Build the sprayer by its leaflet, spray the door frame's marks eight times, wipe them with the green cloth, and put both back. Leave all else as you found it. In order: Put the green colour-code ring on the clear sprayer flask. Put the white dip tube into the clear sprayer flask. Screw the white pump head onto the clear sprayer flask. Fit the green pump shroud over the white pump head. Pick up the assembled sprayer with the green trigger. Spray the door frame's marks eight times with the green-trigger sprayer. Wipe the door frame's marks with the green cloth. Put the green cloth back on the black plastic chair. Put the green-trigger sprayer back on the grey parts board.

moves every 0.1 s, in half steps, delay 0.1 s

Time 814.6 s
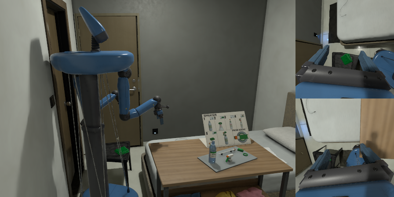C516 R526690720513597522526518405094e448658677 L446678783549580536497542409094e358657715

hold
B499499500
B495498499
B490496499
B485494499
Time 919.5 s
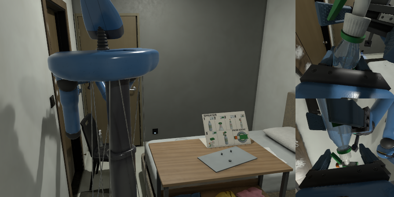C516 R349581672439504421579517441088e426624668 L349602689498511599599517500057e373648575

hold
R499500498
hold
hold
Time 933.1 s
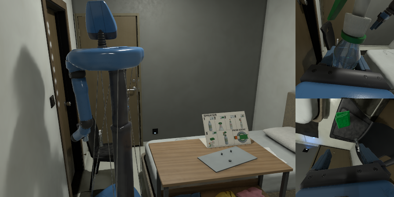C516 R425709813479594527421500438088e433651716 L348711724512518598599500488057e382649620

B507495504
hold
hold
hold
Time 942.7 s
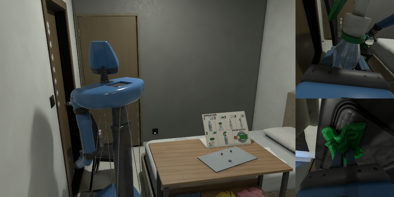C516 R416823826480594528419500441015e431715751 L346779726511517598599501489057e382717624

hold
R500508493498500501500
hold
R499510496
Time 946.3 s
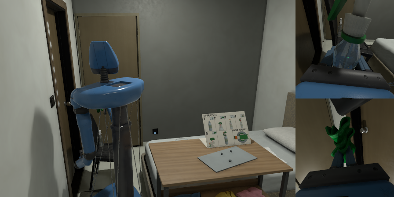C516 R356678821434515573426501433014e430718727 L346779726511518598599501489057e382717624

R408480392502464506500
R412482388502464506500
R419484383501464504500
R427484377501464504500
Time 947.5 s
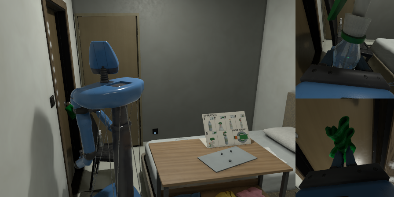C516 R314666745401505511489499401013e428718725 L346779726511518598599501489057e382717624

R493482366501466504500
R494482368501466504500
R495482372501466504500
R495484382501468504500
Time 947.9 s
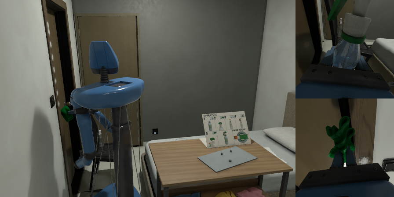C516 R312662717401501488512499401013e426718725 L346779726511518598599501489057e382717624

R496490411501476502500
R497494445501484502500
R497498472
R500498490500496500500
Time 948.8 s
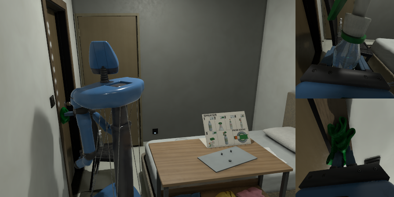C516 R311659696405499470530500405013e421718723 L346779726511518598599501489057e382717624

hold
hold
R497498500
R494498502
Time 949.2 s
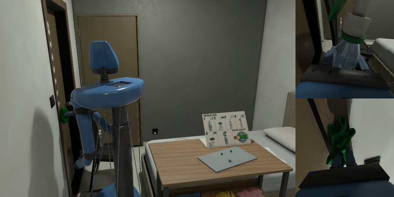C516 R311659696405499469531500405013e421718723 L346779726511518598599501489057e382717624

R491500504
R489500506
R489500506
R491500504
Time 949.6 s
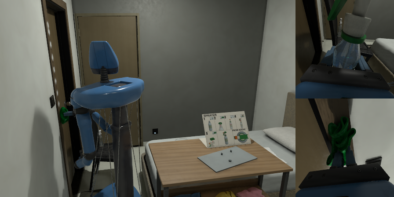C516 R309659697405499469531499405013e419718723 L346779726511518598599501489057e382717624

R491500504
R489500506
R488500507
R487500502
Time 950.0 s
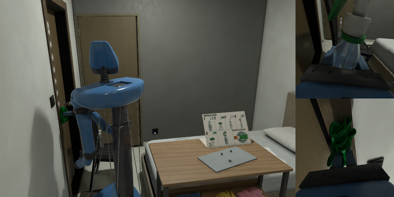C516 R308659698405499469531500405013e418717723 L346779726511518598599501489057e382717624

R487500500
R486502498
R483502497
R497502500
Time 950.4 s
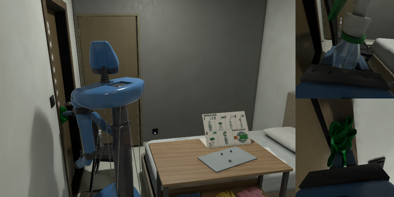C516 R306658698405499469531500405013e416717723 L347779726511518598599501489057e382717624

R500502500
hold
hold
hold
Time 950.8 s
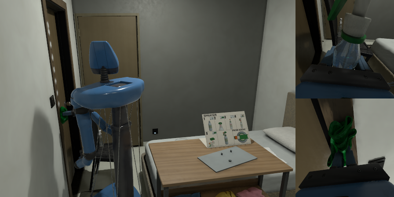C516 R307658698405499469531500405013e417717723 L346779726511518598599501489057e382717624

hold
R493496498
R490472497500500503500
R489442498499502506500
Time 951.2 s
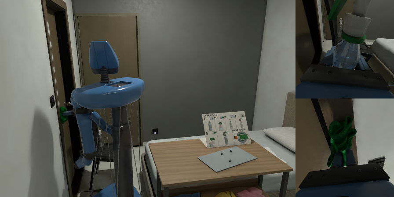C516 R307658698405499469531500405013e416717723 L346779726511518598599501489057e382717624

R489418498499502508500
R488404497497500510500
R486400495497500510500
R486398498497500510500
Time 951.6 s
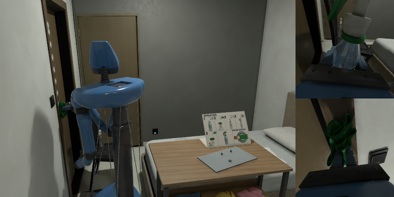C516 R306642698405494470530500405013e403714721 L347779726511518598599501489057e382717624

R485398496497500510500
R485398496497500510500
R484400495497498510500
R482400496497498510500
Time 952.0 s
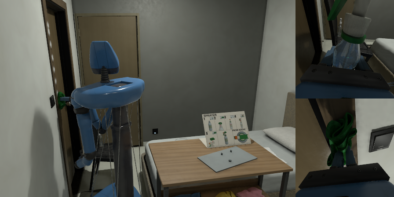C516 R306621698405487470530500405013e384705719 L347779726511518598599501489057e382717624

R482400496496500508500
R481400494496500508500
R479400495497500510500
R479400495497500510500
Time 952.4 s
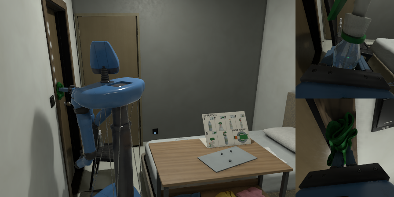C516 R306599698406481470530500405013e366690716 L347779726511518598599501489057e382717624

R479400495497500510500
R476402495497500510500
R476402495498500507500
R476400495498500507500
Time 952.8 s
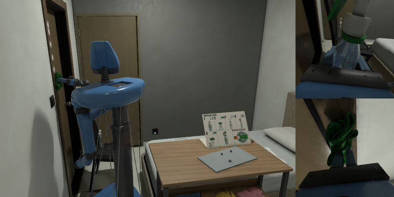C516 R306578698408474471530500405013e354673715 L347779726511518598599501489057e382717624

R474400495497500510500
R474402495497500510500
R474402495497500510500
R474402495497500510500
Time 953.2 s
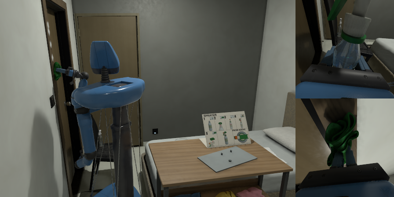C516 R306556698410468471530500405013e345654713 L347779726511518598599501489057e382717624

R472404493496500508500
R471402494496500508500
R471402494497500510500
R471402494497500510500
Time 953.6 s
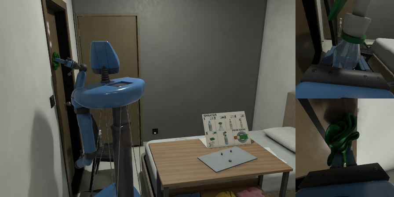C516 R306538698412462472530500405013e342636712 L347779726511518598599501489057e382717624

R470404493496500508500
R470404493498500507500
R470404493499500508500
R468406494497500510500
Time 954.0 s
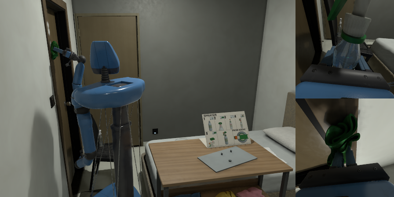C516 R306513699415455473530500405013e342618712 L347779726511518598599501489057e382717624

R468406494496498508500
R467404492498498507500
R465406493498500507500
R465408493498500507500
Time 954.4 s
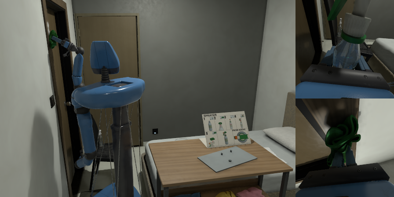C516 R306494699418450474531500405013e345601713 L347779726511518598599501489057e382717624

R464408492498500507500
R464410492496500508500
R464426492498500507500
R464452492
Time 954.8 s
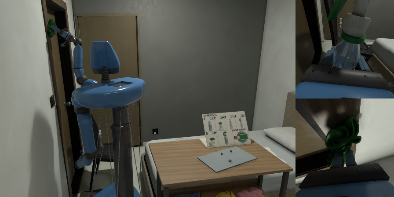C516 R307473699421444475530500405013e353584713 L347778726511518598599501489057e382717624

R461500491
R460546492501500494500
R458582491503500490500
R457600492503500488500
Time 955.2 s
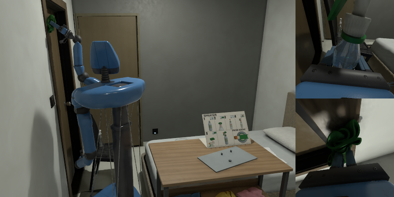C516 R307467699423441476530500405013e354581713 L347778726511518598599501489057e382717624

R454606492503500488500
R454606492504500485500
R454592492504498485500
R454566492
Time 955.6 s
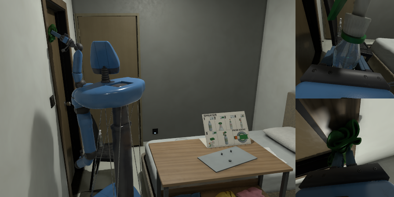C516 R307483698421444475530501405013e346598712 L347778726511518598599501489057e382717624

R451522491501500492500
R451478491501500494500
R454442492500500500500
R456420490498500504500
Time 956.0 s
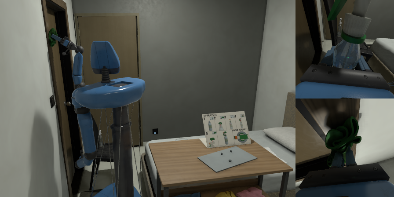C516 R306490699419448474530500405013e346600712 L347778726511518598599501489057e382717624

R456414490496500505500
R457418489498500507500
R457432489
R456456490498498501500
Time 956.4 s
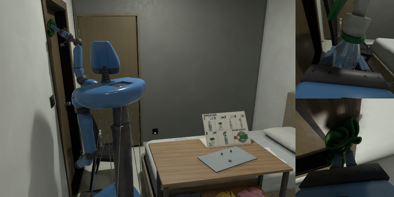C516 R306472699421443475530500405013e353583713 L347778726511518598599501489057e382717624

R456504490
R456548490502500496500
R453582490504500489500
R451604491504500485500
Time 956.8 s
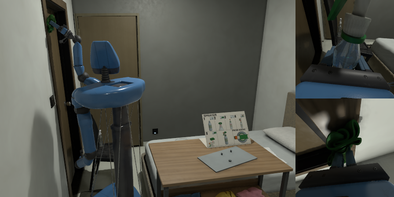C516 R307466698424440476530500405013e354581713 L347778726511518598599501489057e382717624

R450610492504500485500
R450608492504498485500
R448594491504498485500
R448570491
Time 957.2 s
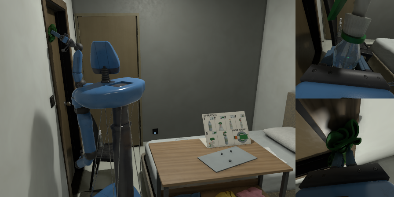C516 R306485698421445475530501405013e346598712 L347778726511518598599501489057e382717624

R450524490
R450478490501500494500
R451442491499500498500
R453420490498500504500
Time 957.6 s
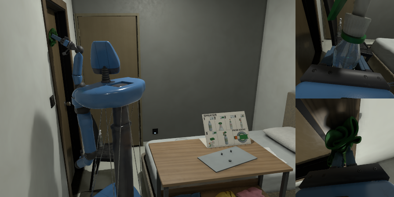C516 R306489699419447474530500405013e346600712 L347778726511518598599501489057e382717624

R454416489498500504500
R457420489498500504500
R456432490498498504500
R456450490498498504500
